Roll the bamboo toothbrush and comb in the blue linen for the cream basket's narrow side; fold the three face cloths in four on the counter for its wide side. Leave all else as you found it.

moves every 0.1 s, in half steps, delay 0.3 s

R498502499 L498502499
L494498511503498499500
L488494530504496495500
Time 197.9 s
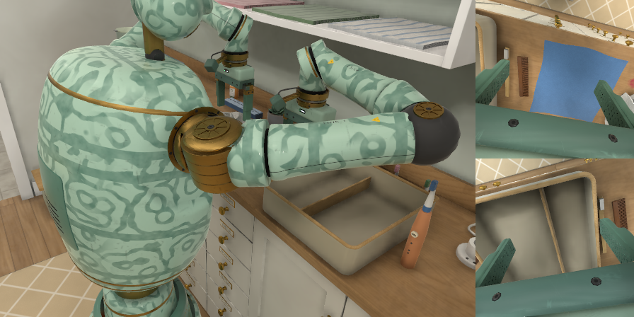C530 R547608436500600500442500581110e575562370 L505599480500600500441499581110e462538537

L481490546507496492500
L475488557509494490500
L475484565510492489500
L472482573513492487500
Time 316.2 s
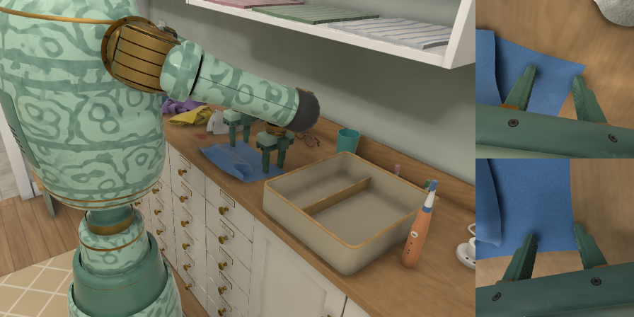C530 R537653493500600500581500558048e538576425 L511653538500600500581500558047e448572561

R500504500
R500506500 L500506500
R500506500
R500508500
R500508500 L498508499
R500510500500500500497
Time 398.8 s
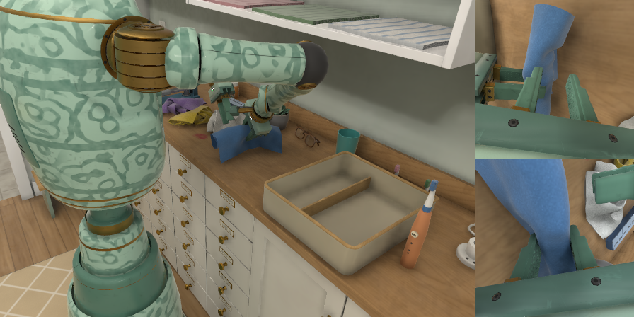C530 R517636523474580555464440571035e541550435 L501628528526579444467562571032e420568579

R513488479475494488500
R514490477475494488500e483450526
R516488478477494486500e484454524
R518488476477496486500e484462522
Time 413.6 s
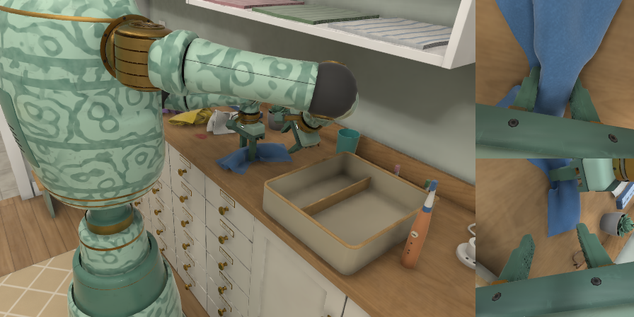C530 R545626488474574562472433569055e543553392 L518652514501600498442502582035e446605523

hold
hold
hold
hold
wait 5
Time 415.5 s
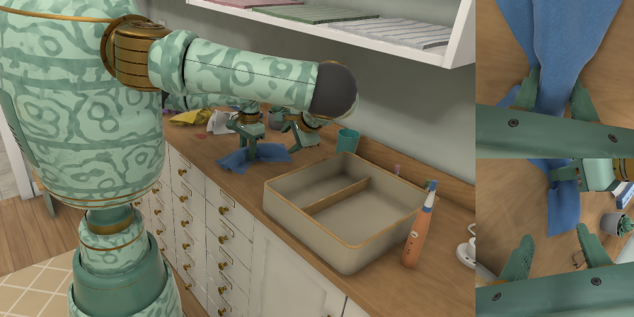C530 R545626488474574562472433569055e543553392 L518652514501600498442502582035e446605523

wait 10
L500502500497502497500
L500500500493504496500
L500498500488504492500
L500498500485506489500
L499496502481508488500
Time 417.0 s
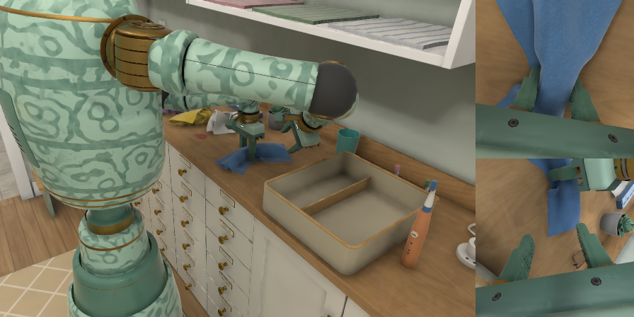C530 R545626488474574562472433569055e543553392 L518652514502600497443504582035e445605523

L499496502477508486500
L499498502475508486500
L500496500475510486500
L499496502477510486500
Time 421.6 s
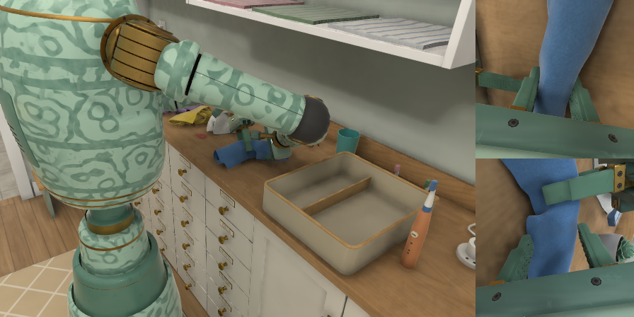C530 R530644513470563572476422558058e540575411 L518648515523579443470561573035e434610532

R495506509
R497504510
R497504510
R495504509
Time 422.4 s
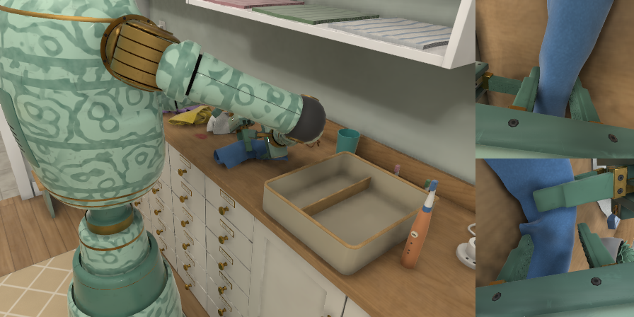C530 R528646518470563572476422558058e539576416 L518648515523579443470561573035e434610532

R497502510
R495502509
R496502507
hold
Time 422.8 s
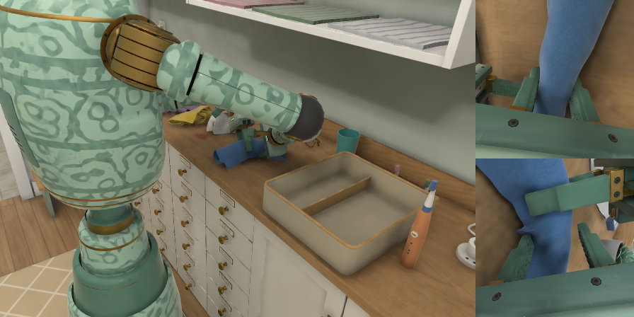C530 R528646520470563572476422558058e538576418 L518648515523579443470561573035e434610532

hold
hold
L501500498
R499502502 L501498496
Re504488506 L502496492
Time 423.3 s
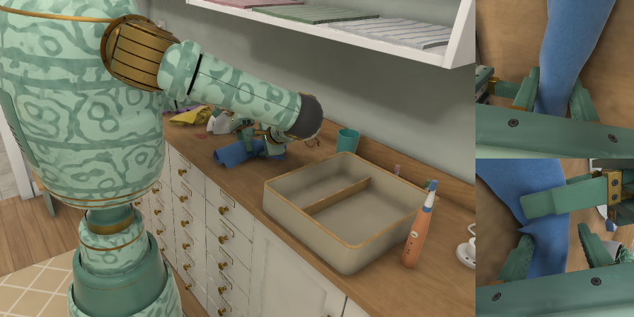C530 R527646521470563572476422558058e538576419 L518648515523579443470561573035e434610532

R499502504 L503496490
L503496490
R497502503 L503494490
R497502503 L503494490
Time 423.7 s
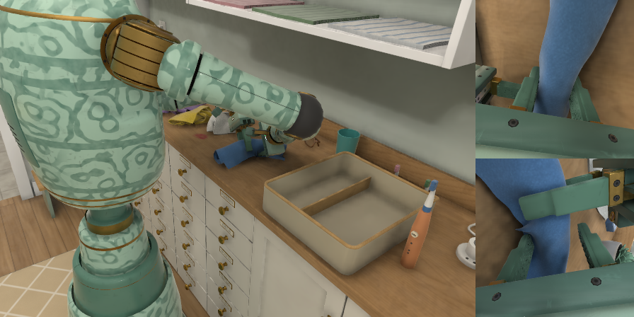C530 R527646521470563572476422558058e539575419 L518648514523579443470561573035e434610532

R498502506 L503496490
L502496492
R497502503 L502498494
L501500496
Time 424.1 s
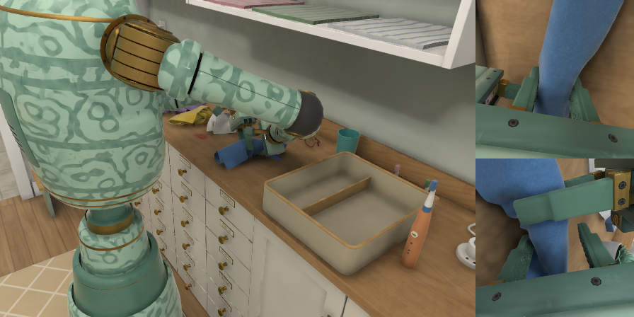C530 R527646521471563572476423559058e539575420 L518646513523579444470561573035e435610531

hold
R499502502
hold
hold
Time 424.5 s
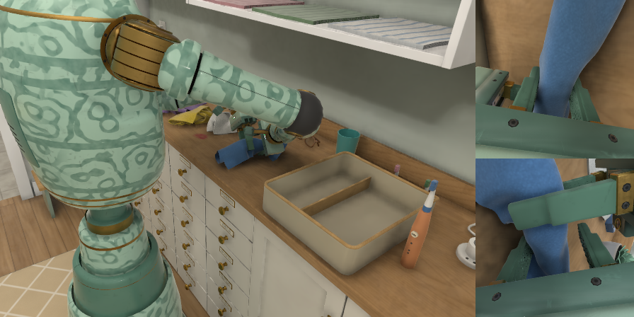C530 R527646522471563572476423559058e538575420 L519645512523579443470561573035e435610531

R500500500500500500496 L501500498498500499504
R501500498 L501496498
R501500496500500500495 L500494500
R501500496502500501495 L500494500
R502500494502500501495 L500494500
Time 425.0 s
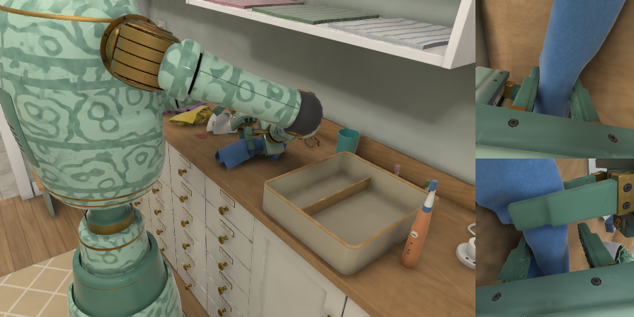C530 R527645522471563571476423559054e539575420 L519645512524579443470562573035e435610531

R502500494500500500495 L500494500
R502502494500500500495 L500496500
R502504494500500500495 L500498500
R501506496500500500495
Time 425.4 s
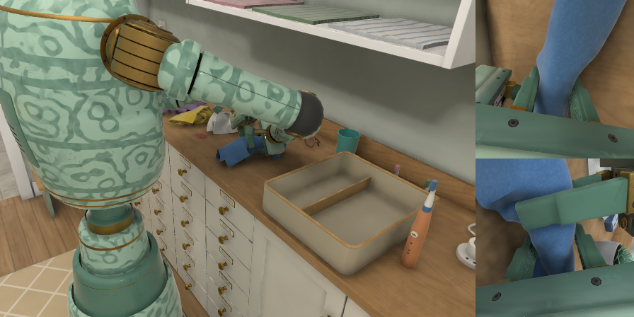C530 R527645521470563572476422558046e539575419 L519643512524579443470562573035e435610531

R503506497500500500495
R501508496500500500495
R501506496500500500495
R501506496500500500495
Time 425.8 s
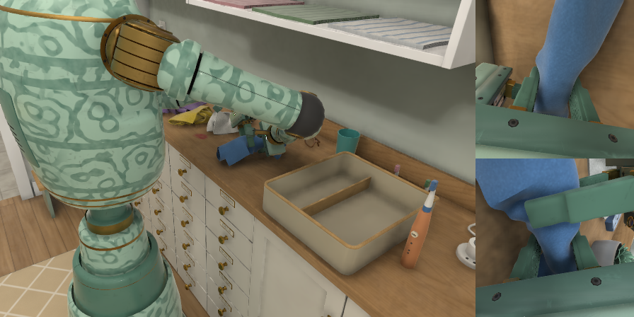C530 R527645520470563572476422558034e539576418 L519642512524579443470562573035e435610532

R501506496500500500495
R501506496500500500495
R503506497500500500495
R501506498500500500495
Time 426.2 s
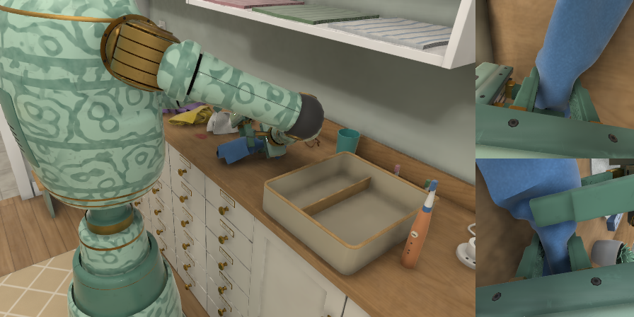C530 R527646519470563572476422558026e539576418 L519643512523579443470562573035e435610532

hold
hold
hold
R500506494501498498495
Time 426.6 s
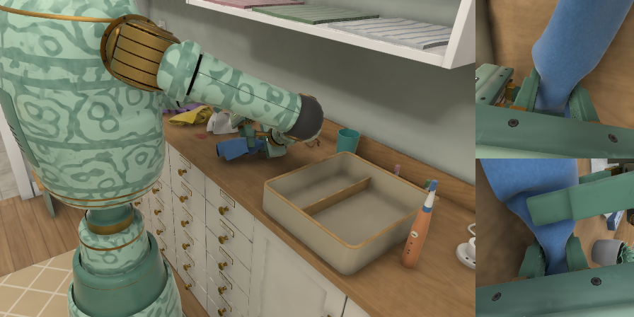C530 R528646520470563572477422559022e538577418 L519643511523579443470562573034e435610531

hold
R498506493499498497504
hold
hold
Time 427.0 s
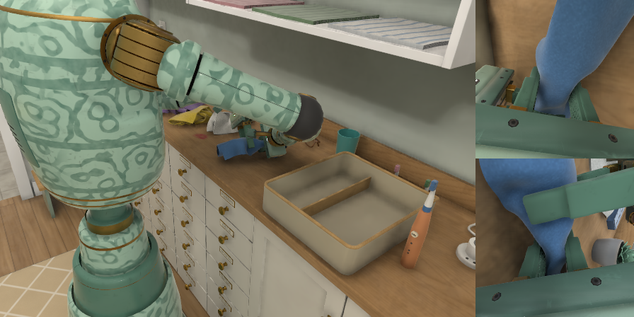C530 R528646520470563572478422558022e538577418 L519643511523578442470562573034e435610531

hold
hold
hold
hold
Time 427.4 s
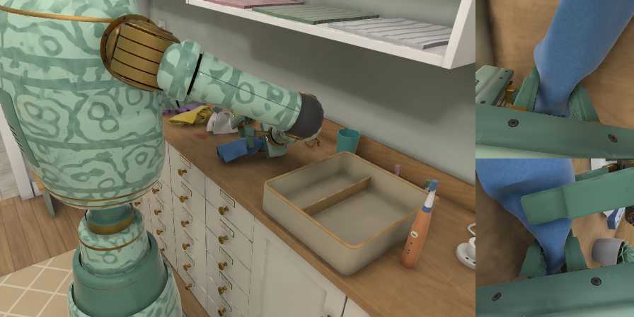C530 R528646520471563572478422559021e539576418 L519643511523578442470562573034e435610531

hold
hold
hold
hold
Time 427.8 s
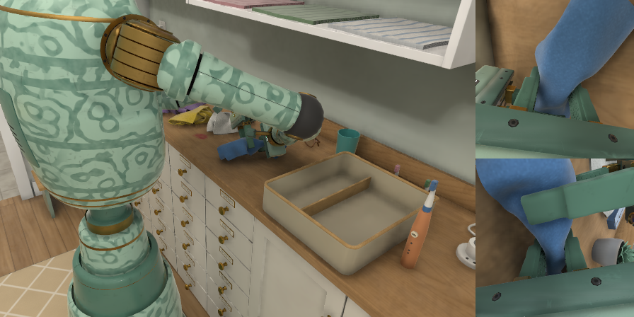C530 R528646520471563572478422559021e539576418 L519643511523578442470562573034e435610531

hold
hold
hold
hold
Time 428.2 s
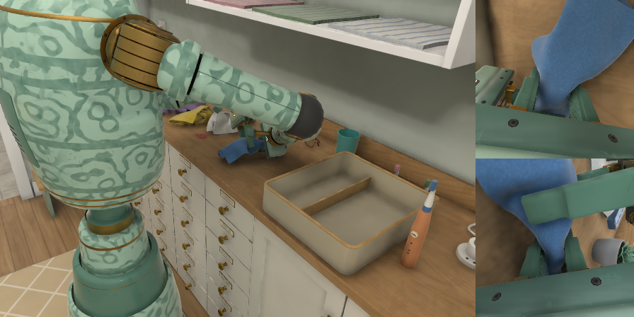C530 R528646520471563572478422559021e539576418 L519643511523578442470562573034e435610531

hold
hold
hold
hold
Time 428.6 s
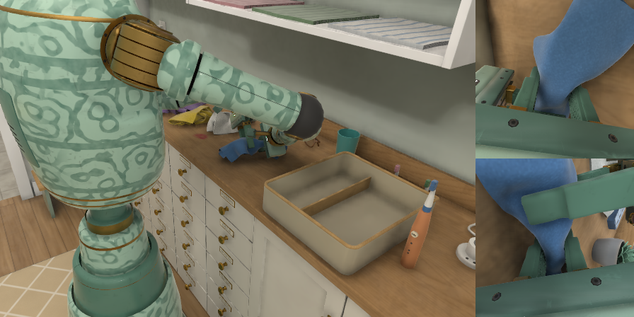C530 R528646520471563572478422559021e539576418 L519643511523578442470562573034e435610531

hold
hold
hold
hold
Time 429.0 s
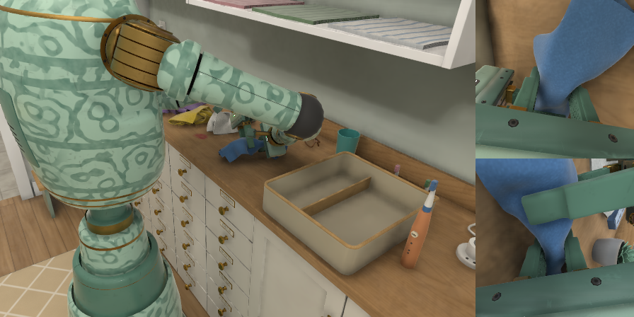C530 R528646520471563572478422559021e539576418 L519643511523578442470562573034e435610531

hold
hold
hold
hold
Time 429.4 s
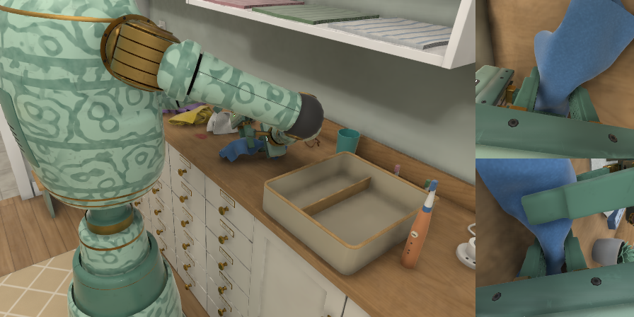C530 R528646520471563572478422559021e539576418 L519643511523578442470562573034e435610531

R498506493501496498504
hold
hold
hold
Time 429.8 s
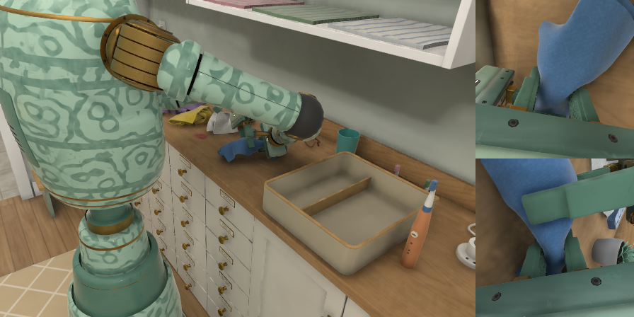C530 R528646520471563572478422559021e539576418 L519643511523578442471562573034e435610531

hold
hold
hold
hold
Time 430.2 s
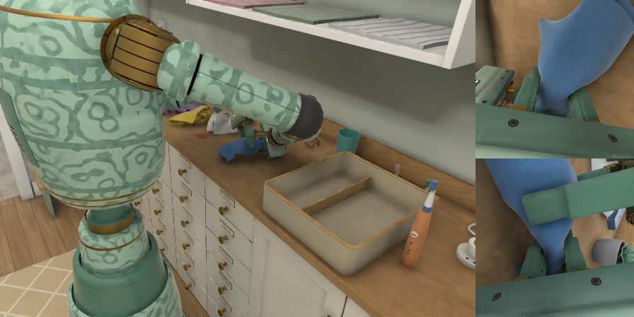C530 R528646520470563572477422559020e538576418 L519643511523578442470562573034e435610531

hold
hold
L500502500500500500500
hold
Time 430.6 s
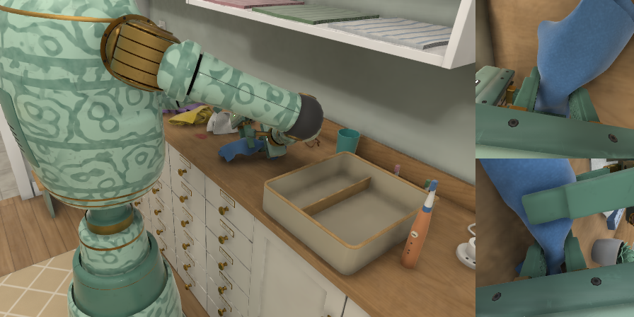C530 R528646520471563572477422558020e538576418 L519643511523578442470562573034e435610531

hold
hold
hold
L501498504500498500510
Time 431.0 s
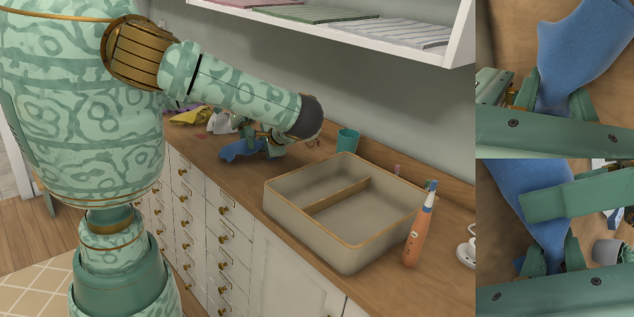C530 R528646520470563572477422558020e538576418 L519643510523578442471562573034e435610531

L501498504500498500508
L499502502500500500500
hold
R500502500 L500502500500500500508
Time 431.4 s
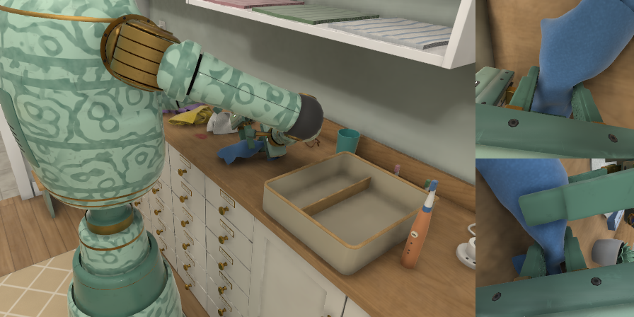C530 R528647519470563572476422559020e538576418 L519643510523578442470562572044e435610531

hold
hold
hold
L499500502
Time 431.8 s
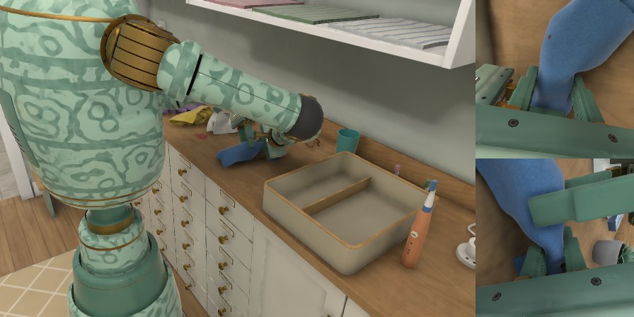C530 R528647519470563572476422558020e538577418 L519643511523578442470562572050e435610531

L498494508
L495488515503500499500
L494482519
L494478519500500500503
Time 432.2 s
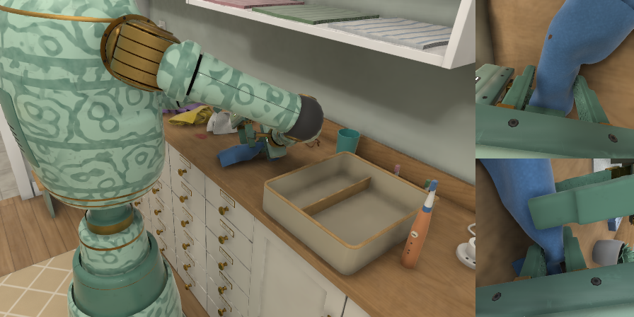C530 R528647519470563572476422558020e538577418 L519642511523578442470562572050e435610532

L492474518
L491470522500500500507
L490468524
L489466526500500500510
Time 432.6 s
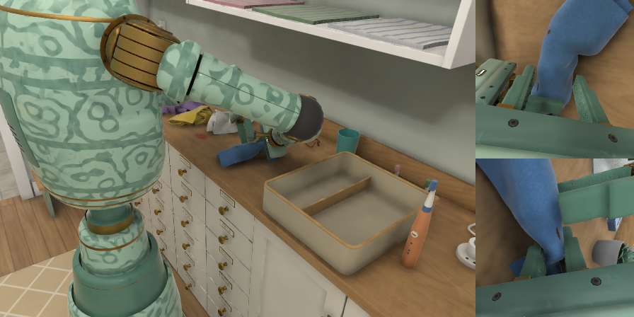C530 R528647519470563572476422558020e538577417 L518638515523579443470561573053e434608536

L490468524
L491476520
L495488509
hold
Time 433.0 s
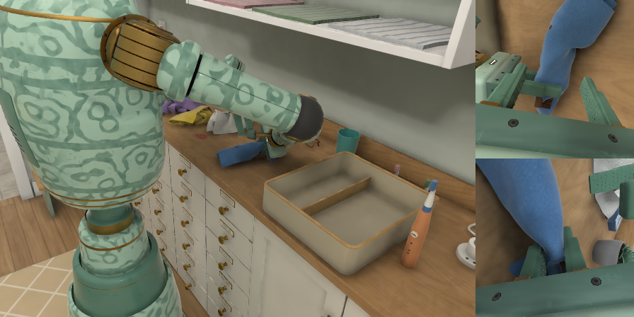C530 R528647519470563572476422558020e538577417 L516631520524579443470561573070e433607540

hold
hold
hold
L500502500
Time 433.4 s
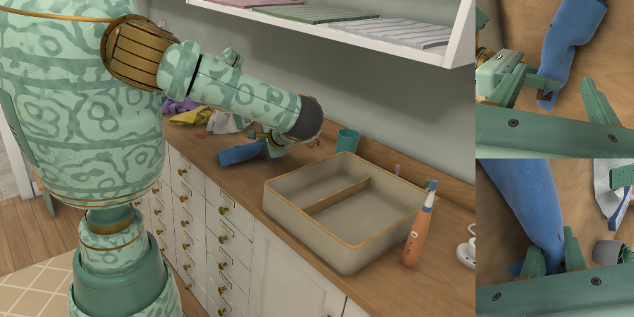C530 R528647519470563572476422558020e538577418 L514627522523579443470561573070e433606543

hold
hold
hold
hold
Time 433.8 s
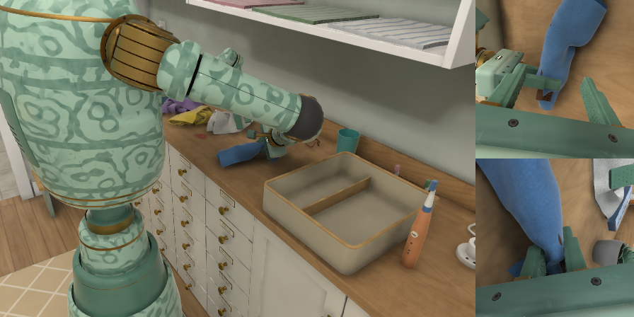C530 R528647519470563572476422558020e538577418 L515627522523579443470561573070e433605543

hold
hold
hold
hold
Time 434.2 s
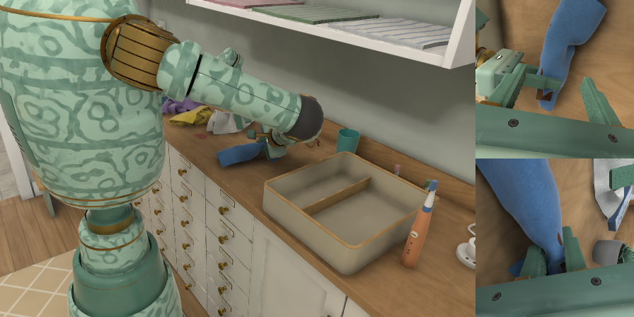C530 R528647519470563572476422558020e538577418 L515627522523579443470561573070e433605543

hold
hold
hold
hold
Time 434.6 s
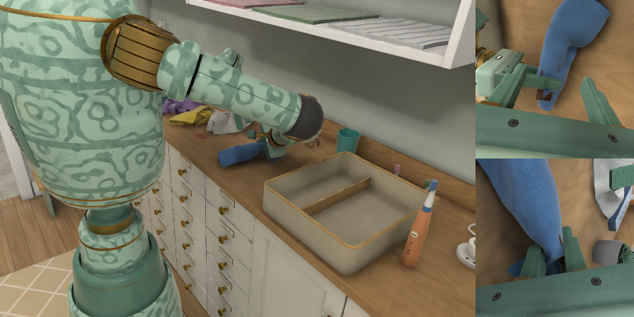C530 R528647519470563572476422558020e538577418 L515627522523579443470561573070e433605543

hold
hold
hold
hold
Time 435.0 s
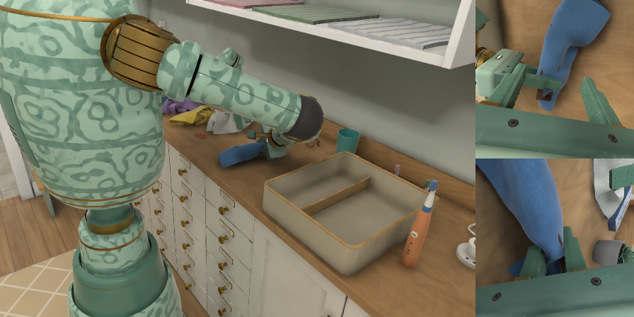C530 R528647519470563572476422558020e538577418 L515627522523579443470561573070e433605543

hold
hold
hold
hold
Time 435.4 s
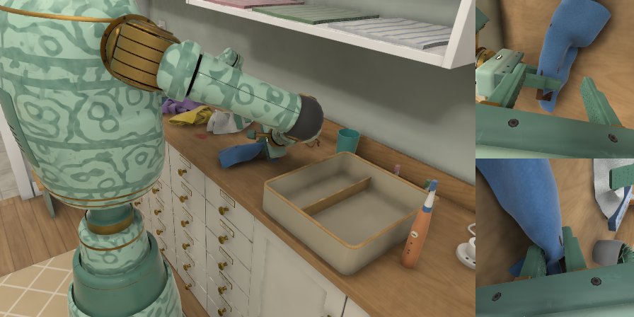C530 R528647519470563572476422558020e538577418 L515627522523579443470561573070e433605543

hold
hold
hold
hold
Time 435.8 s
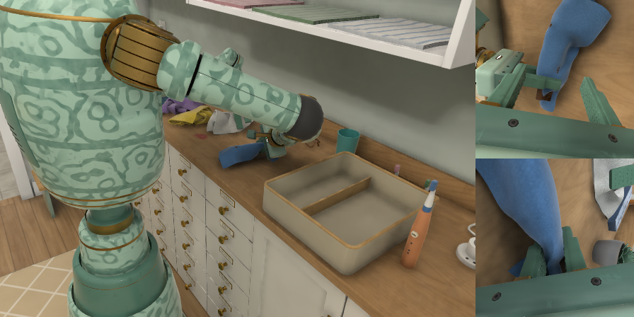C530 R528647519470563572476422558020e538577418 L515627522523579443470561573070e433605543

hold
hold
hold
hold
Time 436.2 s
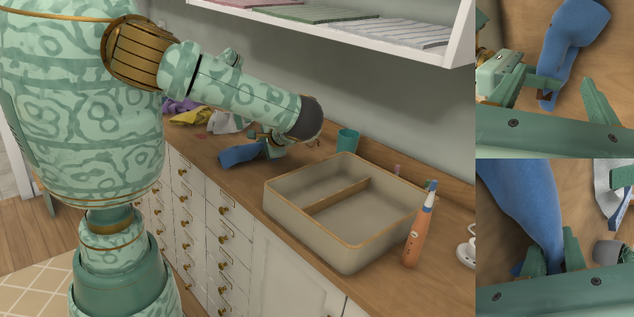C530 R528647519470563572476422558020e538577418 L515627522523579443470561573070e433605543

hold
hold
hold
hold
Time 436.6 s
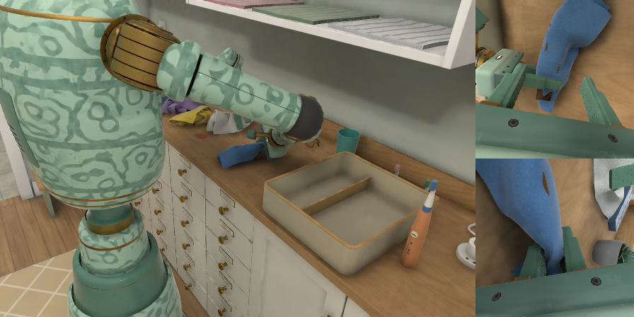C530 R528647519470563572476422558020e538577418 L515627522523579443470561573070e433605543

hold
hold
hold
hold
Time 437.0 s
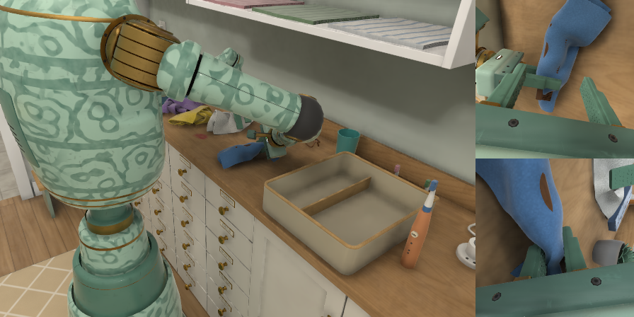C530 R528647519470563572476422558020e538577418 L515627522523579443470561573070e433605543

hold
hold
hold
hold
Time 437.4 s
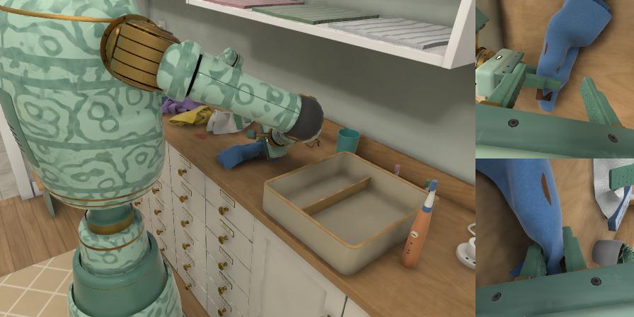C530 R528647519470563572476422558020e538577418 L515627522523579443470561573070e433605543

hold
hold
hold
hold
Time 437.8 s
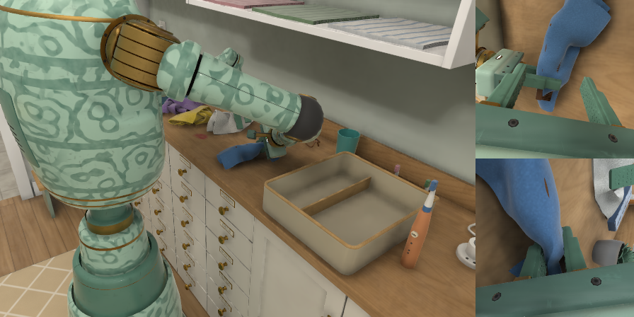C530 R528647519470563572476422558020e538577418 L515627522523579443470561573070e433605543

hold
hold
hold
hold
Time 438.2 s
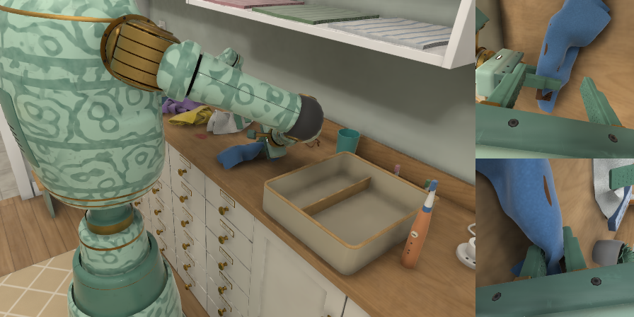C530 R528647519470563572476422558020e538577418 L515627522523579443470561573070e433605543

hold
hold
hold
hold
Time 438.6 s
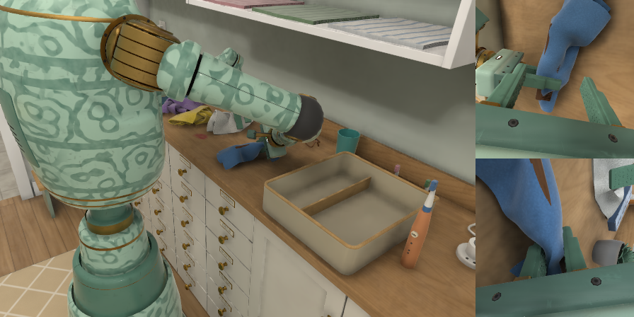C530 R528647519470563572476422558020e538577418 L515627522523579443470561573070e433605543

hold
hold
hold
hold
